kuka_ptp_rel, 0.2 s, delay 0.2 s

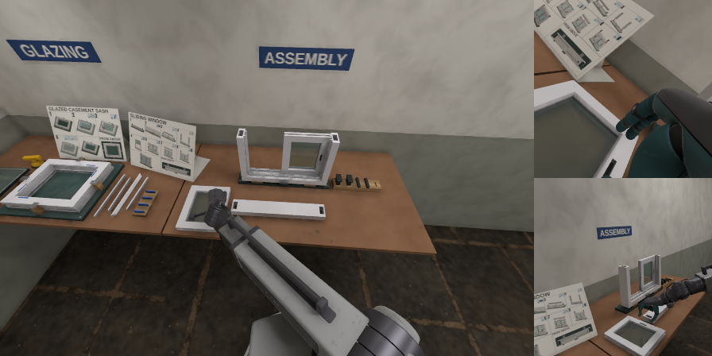R joints -47 75 66 -45 -32 65, 558 459 91, 25 16 -95, 93 22 29, 53, tips 15 14 122, 24 81 123, 6 82 123, -9 31 78, -18 33 70. Torso joints 695. Base. Head 5 48. Camera 32 179 873, 67 6 -74, 9 -100 0

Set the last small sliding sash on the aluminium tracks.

PTP_REL {A1 -4.76, A2 -0.52, A3 17.7, A4 -3.00, A5 -7.88, A6 7.18}
GRIP(52.8)
